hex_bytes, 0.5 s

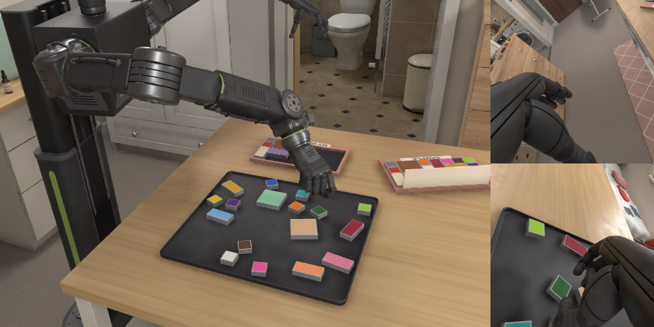R 128 597 876, 0 100 0, 61 0 -79, 19, tips 13 17 90, 14 60 91, 5 36 62, -9 34 55, -18 33 50. L 170 405 1447, 0 100 0, -100 0 3, 81, tips 13 10 103, 18 -89 104, 3 -90 105, -11 -90 102, -24 -88 86. Base. Camera 1496, -2 50 86, 100 5 0

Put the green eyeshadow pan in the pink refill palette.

7EC8348348137F5832C39800800800800800800800800800800800800800800800800800800800800800000800800800800800800800800800800800800800800800800800800
